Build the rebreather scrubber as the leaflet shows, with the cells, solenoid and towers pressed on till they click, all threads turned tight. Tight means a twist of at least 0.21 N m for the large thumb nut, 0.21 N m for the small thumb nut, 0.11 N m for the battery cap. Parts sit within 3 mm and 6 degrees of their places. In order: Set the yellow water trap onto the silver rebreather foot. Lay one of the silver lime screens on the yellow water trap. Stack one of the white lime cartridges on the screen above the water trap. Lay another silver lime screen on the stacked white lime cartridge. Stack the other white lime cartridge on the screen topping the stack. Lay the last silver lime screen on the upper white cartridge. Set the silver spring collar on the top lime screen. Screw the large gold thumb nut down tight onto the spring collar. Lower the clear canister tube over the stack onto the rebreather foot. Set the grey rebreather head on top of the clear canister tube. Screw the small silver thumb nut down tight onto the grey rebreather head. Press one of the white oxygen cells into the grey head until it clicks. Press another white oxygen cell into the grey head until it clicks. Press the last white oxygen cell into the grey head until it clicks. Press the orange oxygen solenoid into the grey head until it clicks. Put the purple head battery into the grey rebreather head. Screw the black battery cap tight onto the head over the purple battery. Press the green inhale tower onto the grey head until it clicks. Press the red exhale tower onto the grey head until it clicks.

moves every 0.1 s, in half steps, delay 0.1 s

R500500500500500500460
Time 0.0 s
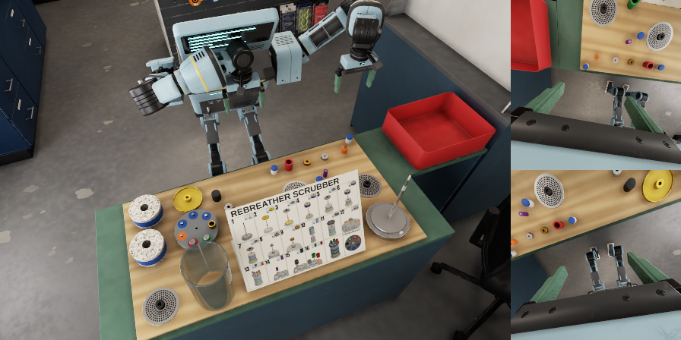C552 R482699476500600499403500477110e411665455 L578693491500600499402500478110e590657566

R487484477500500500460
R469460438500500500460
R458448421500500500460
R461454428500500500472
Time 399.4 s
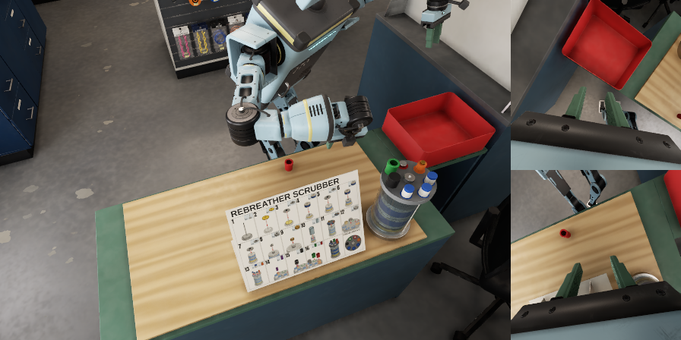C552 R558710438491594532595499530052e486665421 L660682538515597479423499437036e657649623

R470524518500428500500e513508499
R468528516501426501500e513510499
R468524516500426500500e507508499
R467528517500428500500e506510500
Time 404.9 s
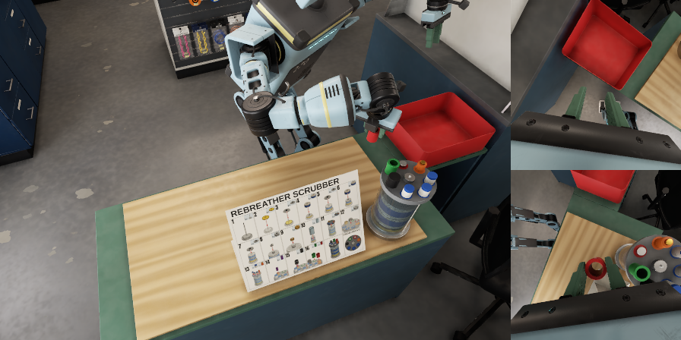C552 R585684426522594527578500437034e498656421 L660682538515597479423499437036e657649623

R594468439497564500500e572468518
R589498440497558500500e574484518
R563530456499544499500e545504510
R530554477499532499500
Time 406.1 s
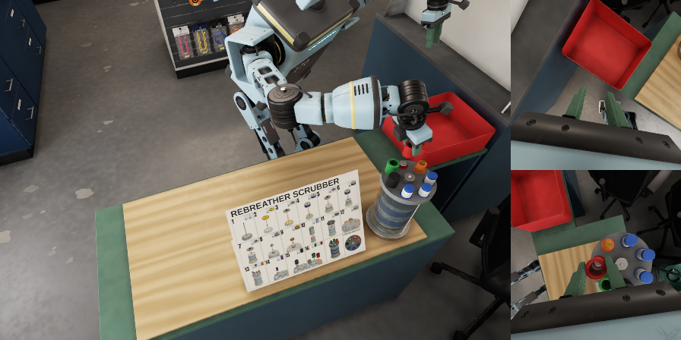C552 R606688412533594510530499405034e515653424 L661682538515597479423499437036e657649623

R500502500
R499522499499500501500
R497540500
R499540499
R499528499
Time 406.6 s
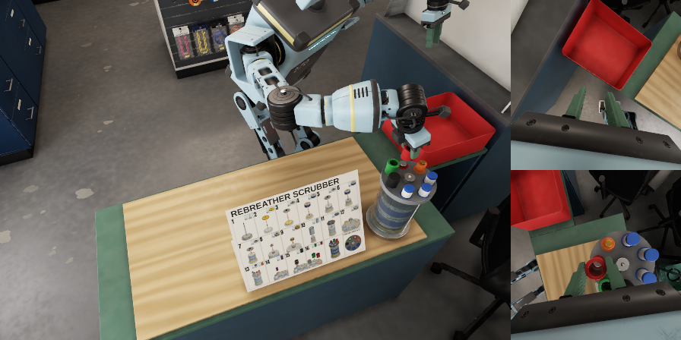C552 R606694412533594509530499405034e514656423 L661682538515597479423499437036e657649623

R500518500
R500510500
hold
R500502500
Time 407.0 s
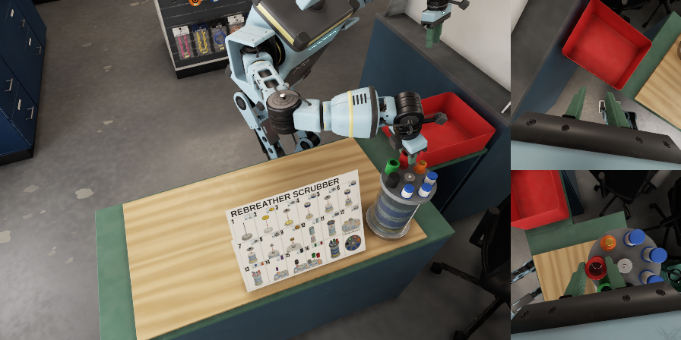C552 R606697412533594509530499405034e514658423 L661682538515597479423499437036e657649623

hold
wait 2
R501500501
R501502501
R501506501501500501500
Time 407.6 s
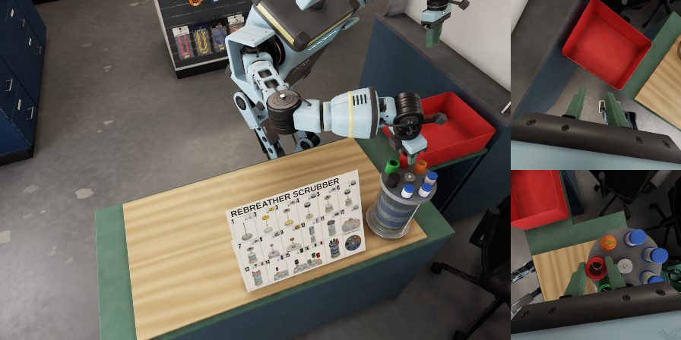C552 R606697412533594509530499405034e514658423 L661682538515597479423499437036e657649623

R501508501
R500510500
R500512500
R500512500e497498500
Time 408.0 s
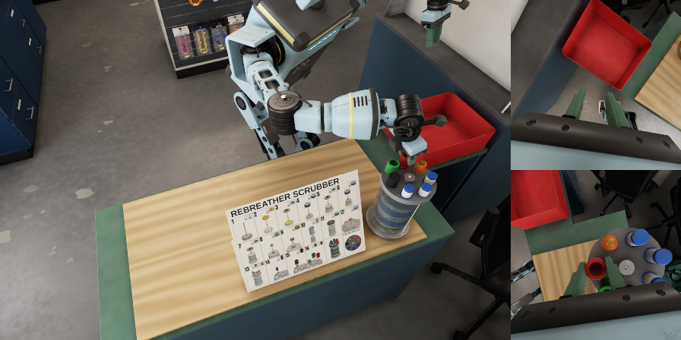C552 R606699412532594510531500405034e514658423 L661682538515597479423499437036e657649623

R500510500
R500510500
R500514500
R500520500
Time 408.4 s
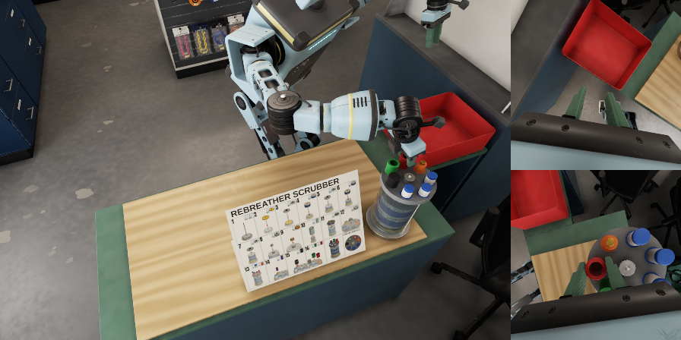C552 R606700412533594510530499405034e514658423 L660682538515597479423499437036e657649623

R500524500
R500528500
R500534500
R500536500
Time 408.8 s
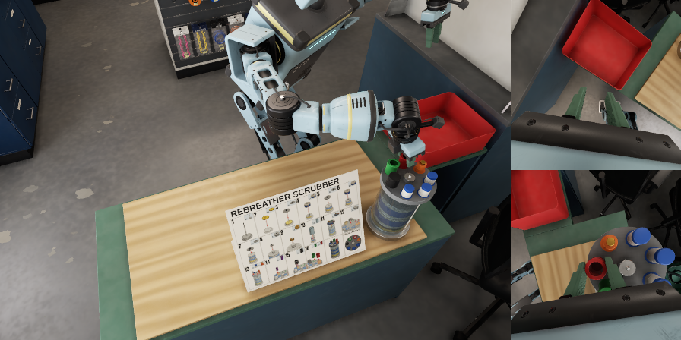C552 R606701412534594510530499405034e513659423 L660682538515597479423499437036e657649623

R500540500
R500544500
R500544500
R499546501
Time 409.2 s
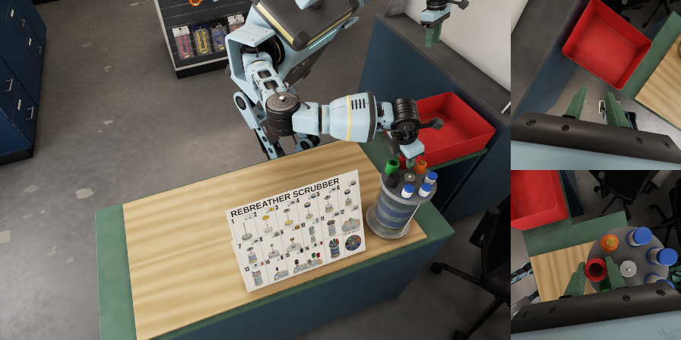C552 R606702412534593509530499405034e513660423 L660682538515597479423499437036e657649623

R499548501
R501502499500500503500
hold
R501502499 L501500499
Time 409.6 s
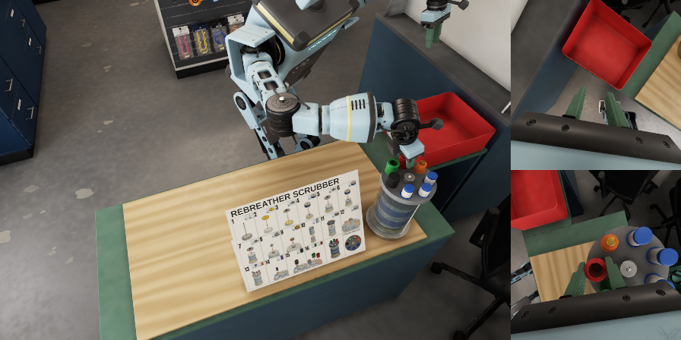C552 R606702412534594509530499405034e513660423 L661682538515597479423499437036e657649623

hold
hold
hold
R500500500500500503500
R500498500
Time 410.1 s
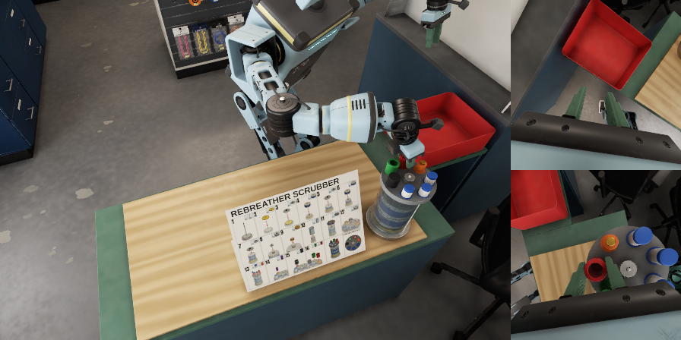C552 R606702412534594509530499405034e513660423 L660682538515597479423499437036e657649623

hold
hold
R500498500501498501518
hold
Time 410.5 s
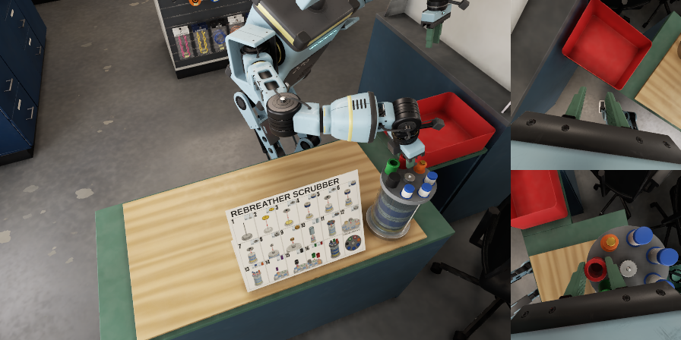C552 R606702412533594509530499405035e514660423 L661682538515597479423499437036e657649623

hold
R500500500
hold
hold
R500470500
